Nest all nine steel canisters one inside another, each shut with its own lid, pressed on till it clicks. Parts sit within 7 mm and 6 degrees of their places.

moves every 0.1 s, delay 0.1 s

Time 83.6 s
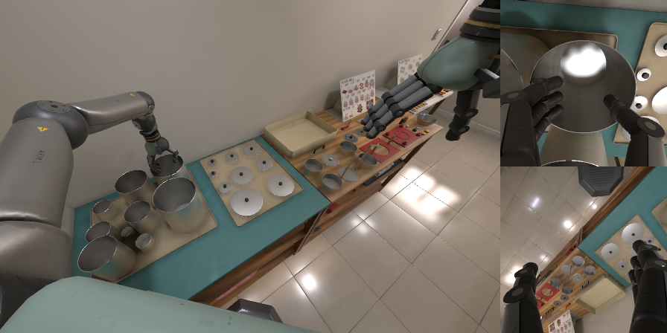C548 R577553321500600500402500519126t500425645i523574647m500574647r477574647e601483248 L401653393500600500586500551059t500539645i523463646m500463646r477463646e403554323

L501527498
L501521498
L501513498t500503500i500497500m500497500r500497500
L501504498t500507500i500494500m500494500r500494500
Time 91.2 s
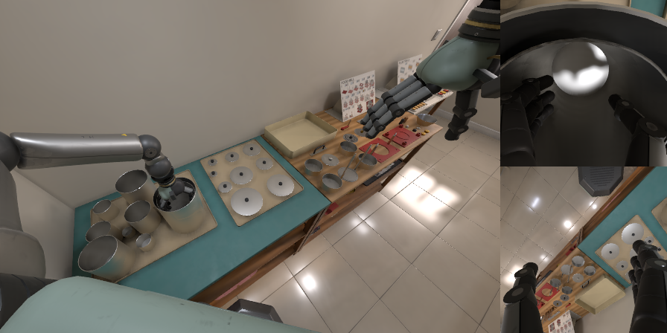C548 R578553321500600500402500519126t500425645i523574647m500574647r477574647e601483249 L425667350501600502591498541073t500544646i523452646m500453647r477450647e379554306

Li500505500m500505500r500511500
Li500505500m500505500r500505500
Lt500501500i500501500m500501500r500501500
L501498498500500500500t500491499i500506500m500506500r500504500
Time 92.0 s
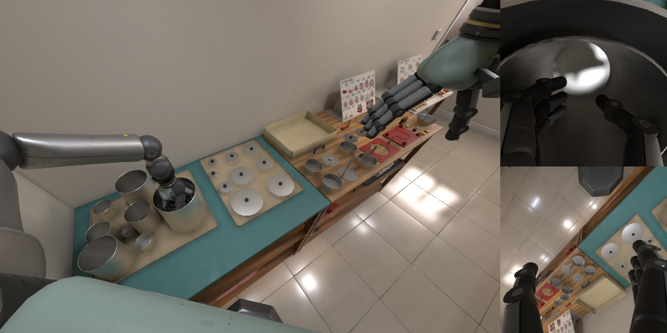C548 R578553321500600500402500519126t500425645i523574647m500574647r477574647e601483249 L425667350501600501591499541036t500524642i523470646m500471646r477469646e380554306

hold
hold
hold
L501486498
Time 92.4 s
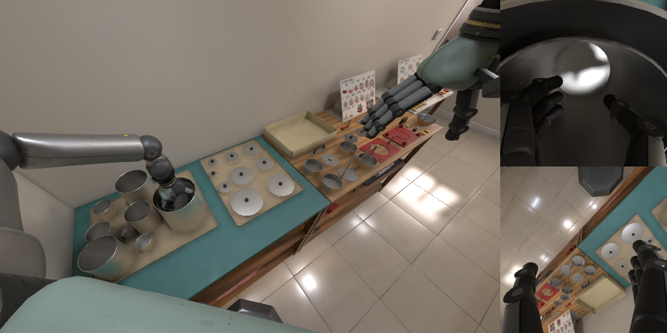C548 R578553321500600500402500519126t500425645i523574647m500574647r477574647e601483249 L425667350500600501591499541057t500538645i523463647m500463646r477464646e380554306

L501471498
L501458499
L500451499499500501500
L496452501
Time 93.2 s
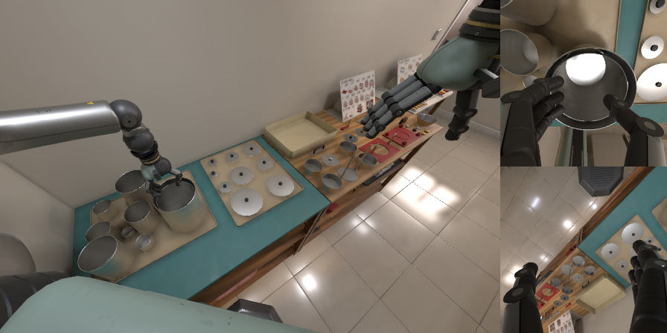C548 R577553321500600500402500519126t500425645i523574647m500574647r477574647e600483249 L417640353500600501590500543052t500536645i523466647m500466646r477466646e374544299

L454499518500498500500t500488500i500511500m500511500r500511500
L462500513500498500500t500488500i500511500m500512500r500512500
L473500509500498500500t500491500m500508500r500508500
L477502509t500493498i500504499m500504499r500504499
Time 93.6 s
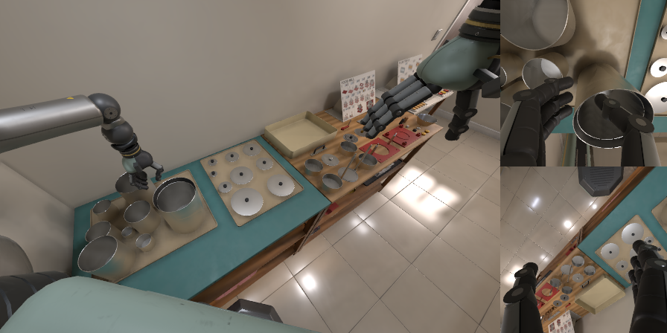C548 R578553321500600500402500519126t500425645i523574647m500574647r477574647e601483249 L400640359501600499589500546026t500523645i523479647m500479647r477479647e372546295

L473505511501498501500t500499500i500501500m500501500r500501500
L463509514501498501500t500497500i500504500m500503500r500503500
L455512517500498501500t500496499i500503500m500502500r500502500e509501512
L452513518500497500500t500484494i500508497m500508497r500508497
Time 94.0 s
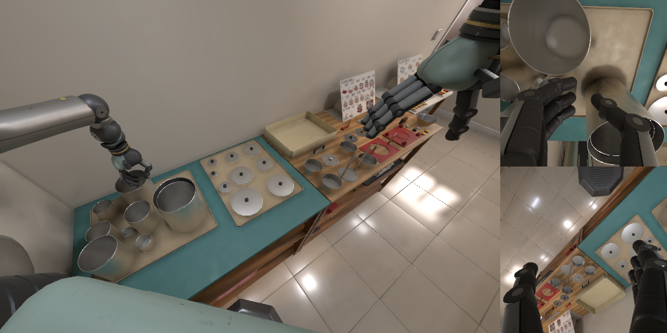C548 R578553321500600500402500519126t500425645i523574647m500574647r477574647e601483249 L384643366500600500587500549019t500519644i523483647m500482646r477482646e372547297

L453512519501497500500t500499500i500502500m500502500r500502500
L460511514501498501500t500498500i500502500m500502500r500502500
L472506510501498501500t500493497i500505499m500505499r500505499
L486502504t500503502i500499501m500499501r500499501
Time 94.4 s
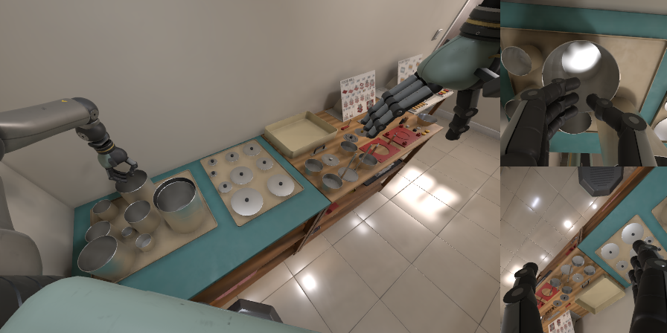C548 R578553321500600500402500519126t500425645i523574647m500574647r477574647e601483248 L366649373500600500586500552009t500513643i523487646m500486646r477486646e378549304

Lt500505503
Lt500507503
L501498498
L501500498i500499500
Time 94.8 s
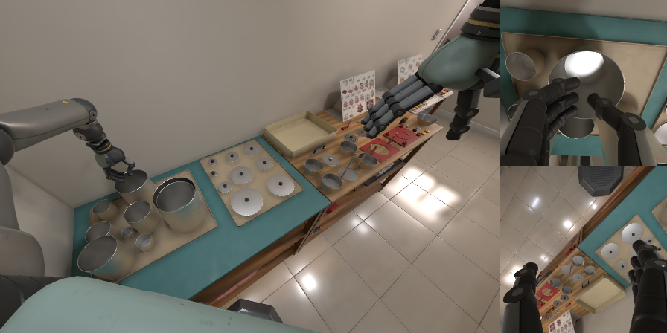C548 R578553321500600500402500519126t500425645i523574647m500574647r477574647e601483248 L363649374500600500585500552012t500515645i523486647m500485646r477485646e380551306

L505510497
L508520496
L506525497
L503527498
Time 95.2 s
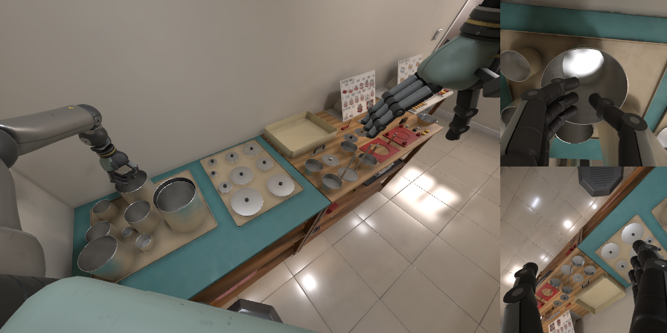C548 R578553321500600500402500519126t500425645i523574647m500574647r477574647e601483249 L365656373500600500585500552014t500516645i523485647m500485647r477485647e380553306

L501527498
L501525498
L501520498
L501514499t500502500i500498500m500498500r500498500
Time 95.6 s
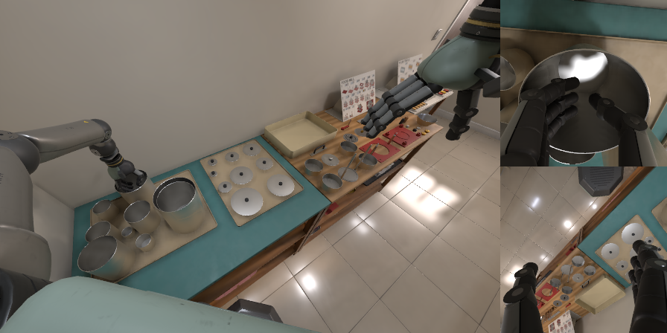C548 R578553321500600500402500519126t500425645i523574647m500574647r477574647e601483248 L365668373500600500585500552014t500516645i523485647m500485647r477485647e383559308

L501506499t500506500i500494500m500495500r500494500
L501501498t500509500i500491500m500491500r500491500
Lt500511500i500489500m500489500r500490500
Lm500492500
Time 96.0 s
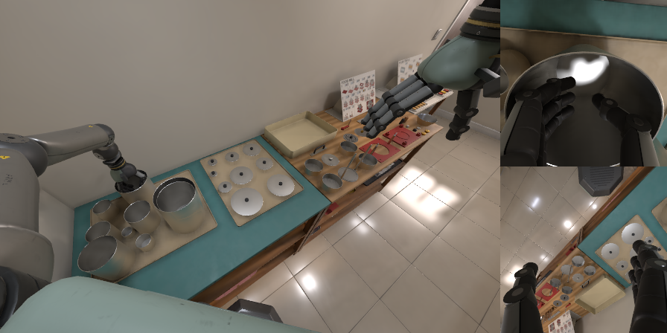C548 R578553321500600500402500519126t500425645i523574647m500574647r477574647e601483248 L365671373500600500585500552026t500522645i523479647m500479647r477479647e384562309

Li500496500r500495500
Li500498500r500496500
Lr500495500
Lt500504500i500497500r500494500
Lt500505500
Lr500493500
L501494498t500506500i500496500r500492500
L501490498
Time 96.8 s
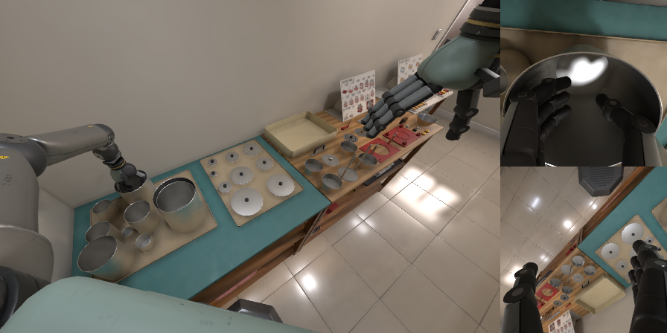C548 R578553321500600500402500519126t500425645i523574647m500574647r477574647e601483248 L365671373500600500585500552036t500526645i523474647m500473647r477476646e384562309

L501486499t500507500r500491500
L501486499i500495500
L502489499t500508500r500490500
Lr500489500
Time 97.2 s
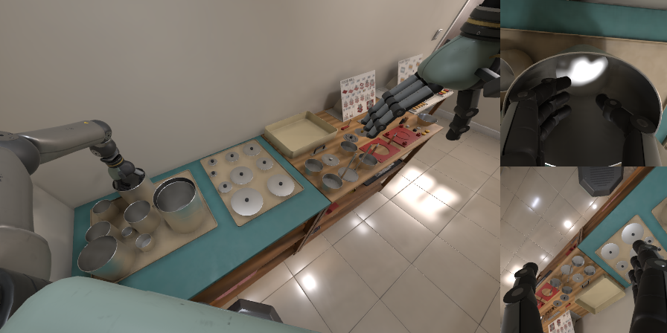C548 R578552321500600500402500519126t500425645i523574647m500574647r477574647e601483248 L365667373500600500585500552036t500526645i523474647m500473647r477476646e383559308

Lt500509500
Li500494500r500488500
L501496498t500510500
L501486498t500511500r500487500
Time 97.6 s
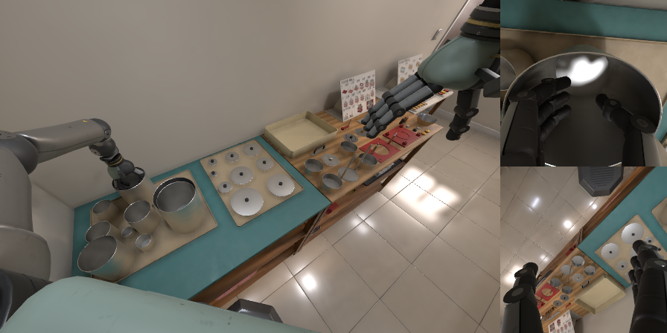C548 R578553321500600500402500519126t500425645i523574647m500574647r477574647e601483248 L365666373500600500585500552036t500526645i523474647m500473647r477476646e382559308

L501473498
L501461498t500512500i500493500r500486500
L502453498r500485500
L503450498500500499500t500512500
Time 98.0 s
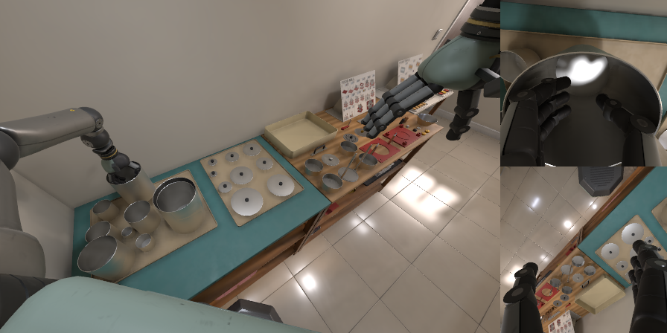C548 R578553321500600500402500519126t500425645i523574647m500574647r477574647e601483248 L365654373500600500585500552036t500527645i523474647m500473647r477475646e380554305

L505450498t500513500r500485500
L512455494500501500500i500492500r500484500
L522459490
L529462487500502500500t500513499
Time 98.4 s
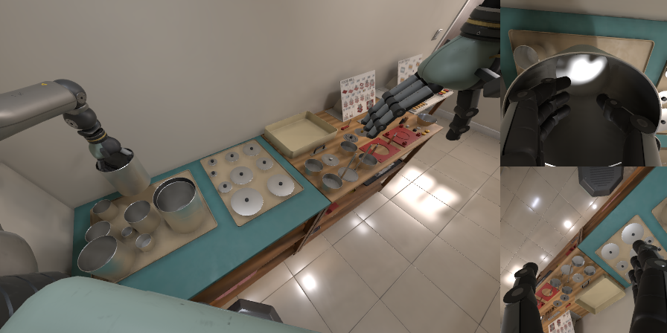C548 R578553321500600500402500519126t500425645i523574647m500574647r477574647e601483248 L369634372500600501586499552037t500527645i523474647m500473647r477474647e376545301

L535461486r500484499
L536463484499502500500t500514499e499478493
L536468484499502500500i500491499e502472494
L540478483500502500500t500515499r500483499e502479495
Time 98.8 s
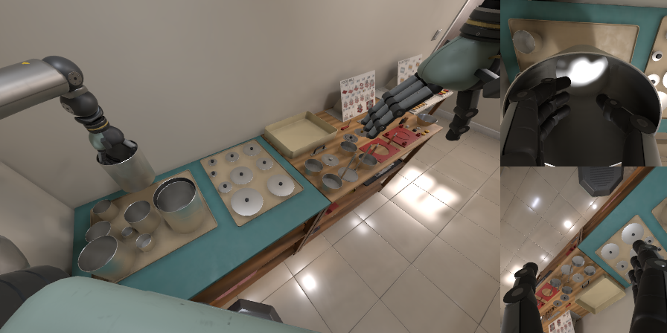C548 R578553321500600500402500519126t500425645i523574647m500574647r477574647e601483249 L383619366500600501587500549037t500527645i523474647m500473647r477475647e373538295

L544489481499503500500e501490497
L545495480499503499500t500516499r500482499e502495501
L548497480500503499500i500489500e503496503
L549498478500503499500t500517499i500488501r500481499e506496506
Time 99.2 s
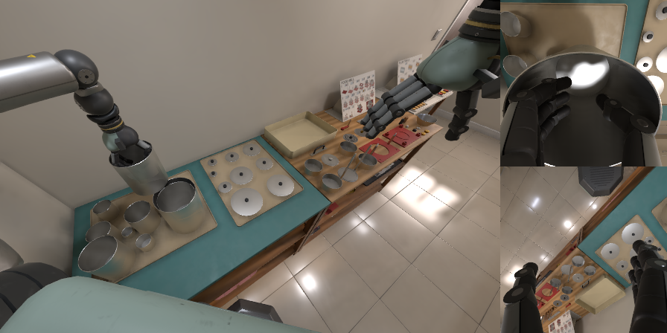C548 R578553321500600500402500519126t500425645i523574647m500574647r477574647e601483249 L402615359500600501589499546036t500527645i523475646m500473647r477475647e372533292

L547498479499503500500e508495509
L542498482t500518499i500488501e509494510
L533499486500502499500r500480499e509494509
L522500490t500519499
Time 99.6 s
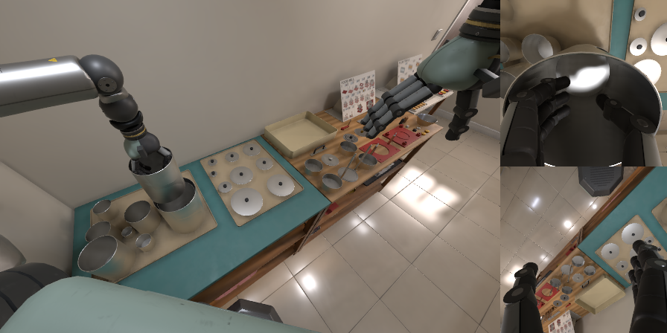C548 R578553321500600500402500519126t500425645i523574647m500574647r477574647e601483249 L421615351500600501590500543036t500527645i523473647m500473647r477475647e374531295

L511501494
L504501497t500520498i500490499r500479498
L501499498
hold
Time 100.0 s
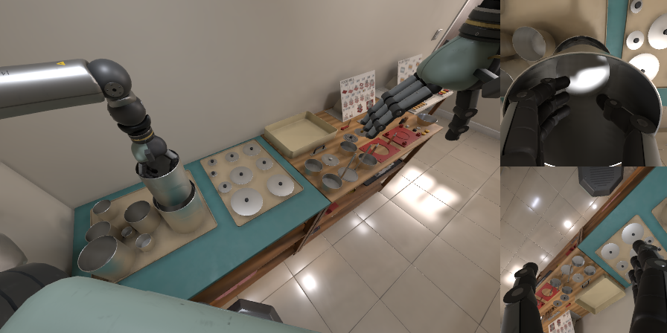C548 R578553321500600500402500519126t500425645i523574647m500574647r477574647e601483249 L425616349501600501591499542036t500527645i523473647m500473647r477475646e376530296

Lt500521498r500477499
L501499498i500488500
L501507498t500523499r500476499
L501515498500500501500
L500518499i500488499r500476498
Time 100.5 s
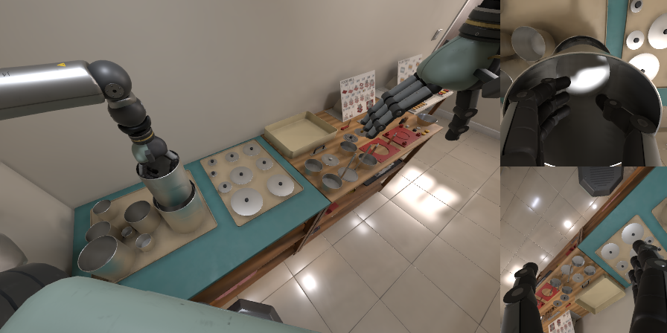C548 R577553321500600500402500519126t500425645i523574647m500574647r477574647e601483249 L425618349501600501591499542036t500526644i523474647m500473647r477474647e375531296

L500518499
L500520498t500522498i500487499
L501525498r500476498
L501534498i500486500r500475498
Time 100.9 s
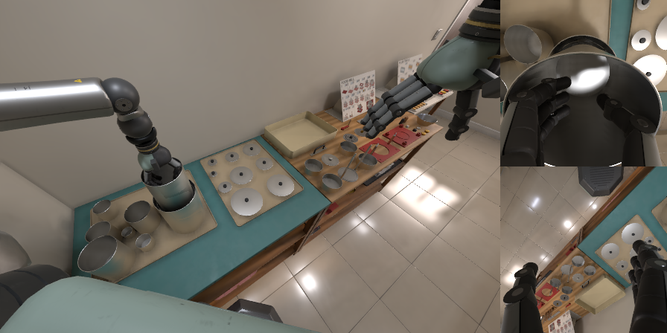C548 R578553321500600500402500519126t500425645i523574647m500574647r477574647e601483249 L425627349500600500591500542037t500528645i523475646m500473647r477474647e376534298

L501543498t500521498i500485500
L501547499e507523513
L501546499i500485500e505529511
L501546498r500475497e503532508
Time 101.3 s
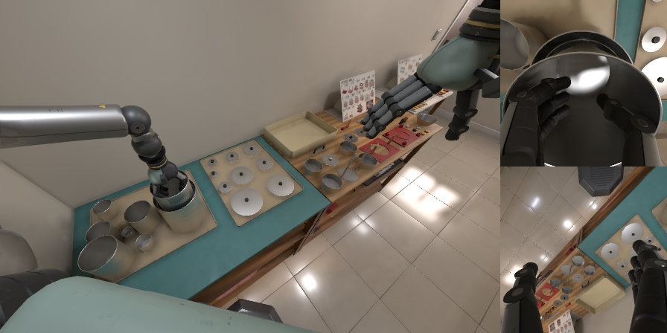C548 R578553321500600500402500519126t500425645i523574647m500574647r477574647e601483249 L425645349500600500591500542037t500528645i523474646m500473647r477474647e378542303

L500545498r500474497e505530508
L500535498
L501524498t500521497i500485499
L501514498
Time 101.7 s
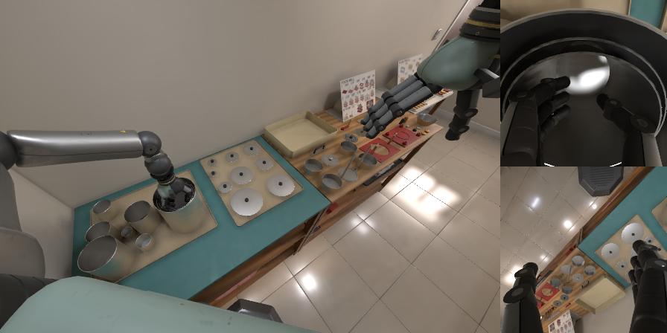C548 R578553321500600500402500519126t500425645i523574647m500574647r477574647e601483248 L425665349500600500591500541037t500527645i523473647m500473647r477475646e380554305

L501508498t500521498r500473497
L501502499r500472497
hold
Lr500471497
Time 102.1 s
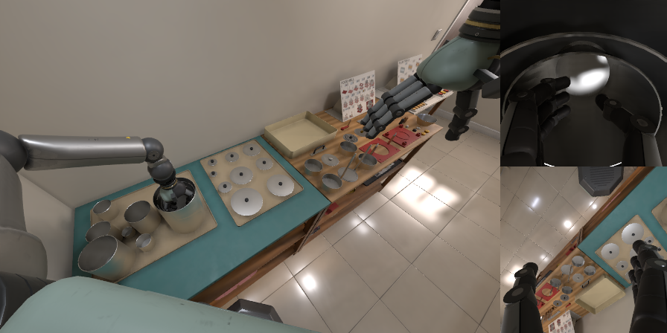C548 R577553321500600500402500519126t500425645i523574647m500574647r477574647e601483249 L425670349500600501591500541036t500526644i523473647m500473647r477475646e380556307

hold
Lt500510500i500494500m500502500r500486500
Lt500499501i500503500m500505500r500500501
Lt500497500i500508500m500509500r500507500
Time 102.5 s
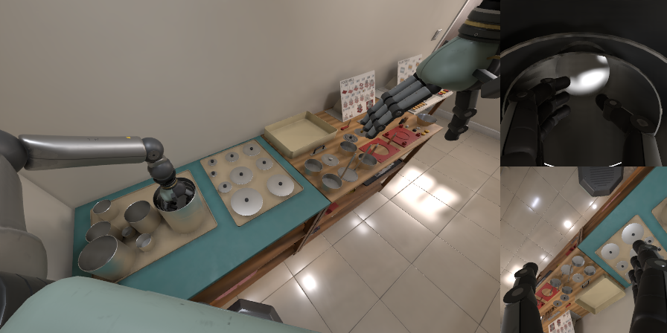C548 R578553321500600500402500519126t500425645i523574647m500574647r477574647e601483249 L425669350500600501591500541035t500526645i523473647m500473647r477474646e380556307

Lt500496500i500510500m500505500r500507500
Lt500495500i500505500m500505500
Lt500495500i500505500m500505500r500505500
Lt500495500m500504500r500504500
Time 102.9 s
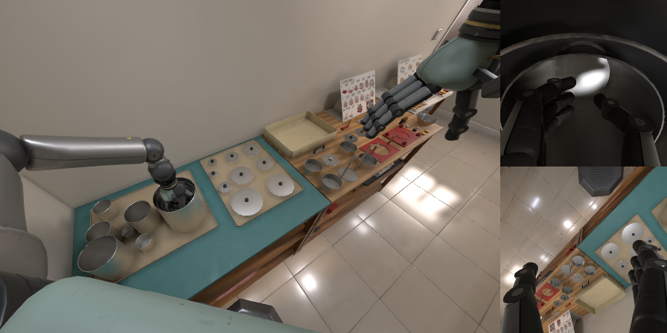C548 R578553321500600500402500519126t500425645i523574647m500574647r477574647e601483249 L425670349500600500591500541025t500523645i523481647m500480647r477480647e381556306

Lt500495498i500503499m500503499r500503499
Lt500485494i500508497m500508497r500508497
Lt500499500i500501500m500501500r500501500
Lt500496499i500502500m500502500r500502500
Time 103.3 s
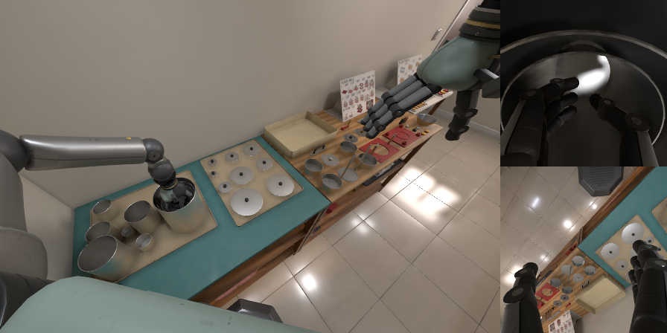C548 R577553321500600500402500519126t500425645i523574647m500574647r477574647e601483249 L425670349500600501591500541012t500515643i523486646m500486646r477485646e381556307

Lt500506503i500496502m500497502r500497502
Li500497501r500498501
Lt500504502
hold
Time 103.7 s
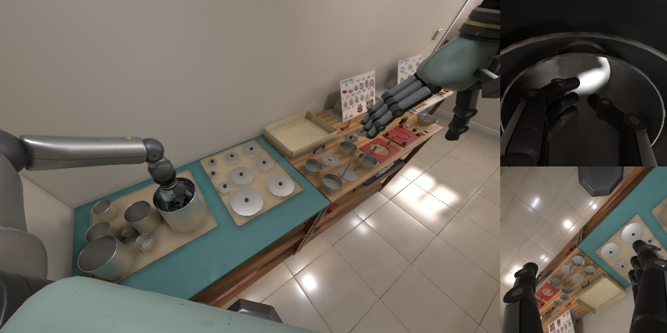C548 R578553321500600500402500519126t500425645i523574647m500574647r477574647e601483249 L425670349500600500591500541013t500516644i523485647m500485647r477485647e381556307

L500497499m500499500
L501487499
L501475499
L501464499
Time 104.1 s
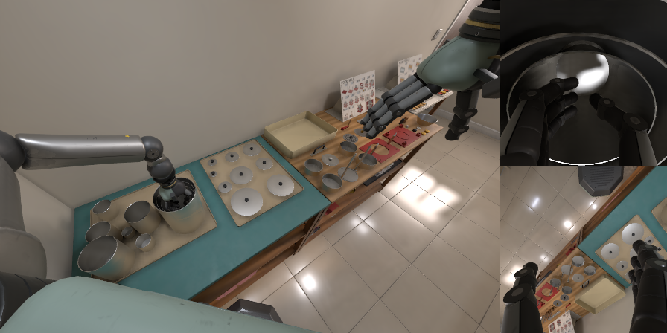C548 R578553321500600500402500519126t500425645i523574647m500574647r477574647e601483249 L425666349500600501591500541015t500517645i523484647m500484647r477485647e380555306

L501456498
L500453499
L498456501t500502500i500499500m500499500r500498500
L493467507499498500500t500505500i500495500m500495500r500495500e501486499
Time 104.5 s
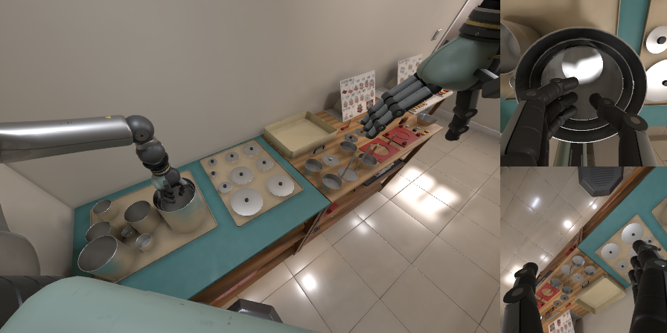C548 R577553321500600500402500519126t500425645i523574647m500574647r477574647e601483249 L425648349500600501591499542016t500517645i523484647m500484647r477484647e376549302

L486479514499497500500t500508500i500492500m500492500r500492500
L477489524499496500500t500511500i500490500m500489500r500490500
L469497530499494500500t500512500i500489500m500489500r500489500
L467500532500493501500t500512500i500488500m500488500r500488500
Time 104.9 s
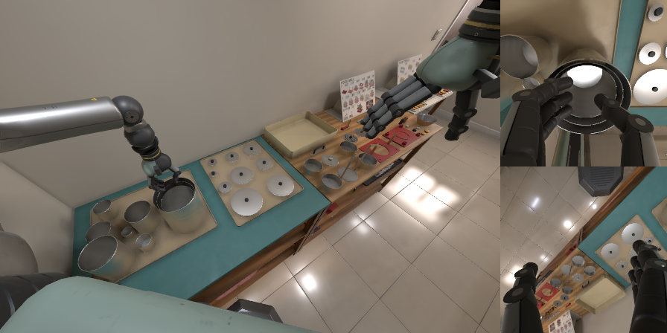C548 R578553321500600500402500519126t500425645i523574647m500574647r477574647e601483249 L417640358501600500589500546033t500526645i523475647m500475647r477475647e376545301

L470500529501494501500t500510500i500491500r500491500
L478500521501496500500r500494500
L485502514501497500500
L487509512500497501500
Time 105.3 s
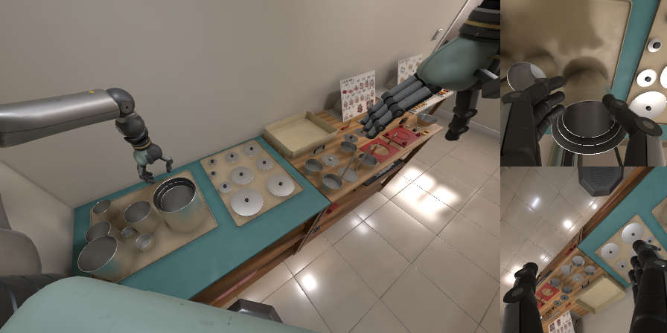C548 R578553321500600500402500519126t500425645i523574647m500574647r477574647e601483248 L405640369501600500585500553053t500536645i523465647m500466647r477465647e379545304

L486516513500498501500i500499500m500499500
L486519514
L489518511501499500500
L495510505
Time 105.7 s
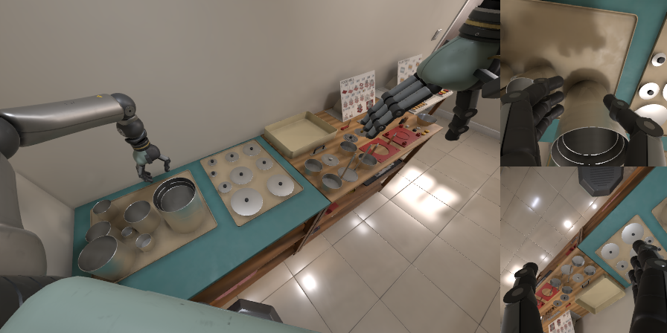C548 R578553321500600500402500519126t500425645i523574647m500574647r477574647e601483249 L399648375500600499583500556055t500537645i523465647m500465647r477465647e382548308

L499503500
hold
hold
hold
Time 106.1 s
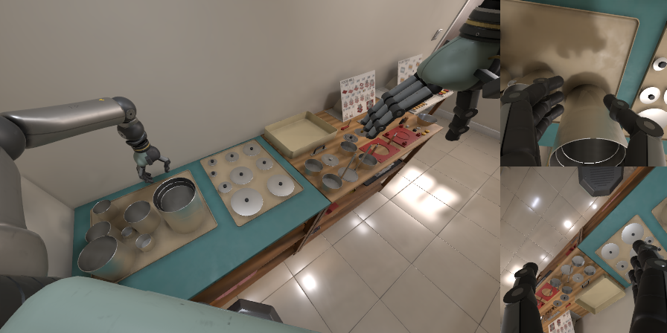C548 R578553321500600500402500519126t500425645i523574647m500574647r477574647e601483248 L398650376500600500583500556055t500537645i523465647m500465647r477465647e383550309

hold
L501499500
hold
L501498499
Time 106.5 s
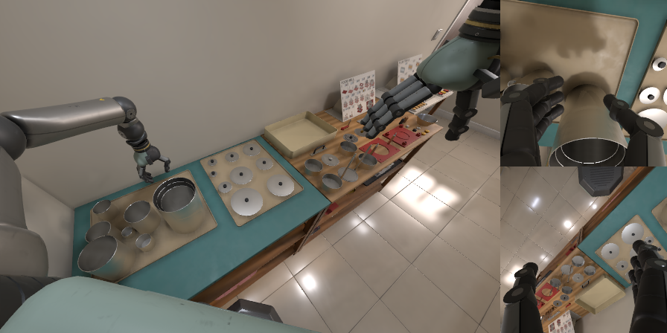C548 R578553321500600500402500519126t500425645i523574647m500574647r477574647e601483249 L398650376500600500583500556055t500537645i523465647m500465647r477465647e383550309

hold
hold
hold
B500498503
B499493513
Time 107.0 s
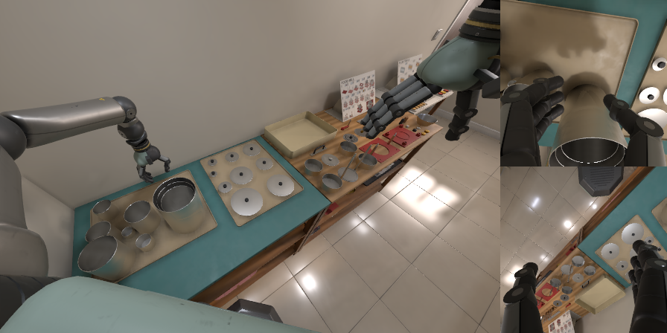C548 R577553321500600500402500519126t500425645i523574647m500574647r477574647e601483249 L398650377500600500583500556055t500537645i523465647m500465647r477465647e383549309

B499487527
B499480540
B499474551
B498470560
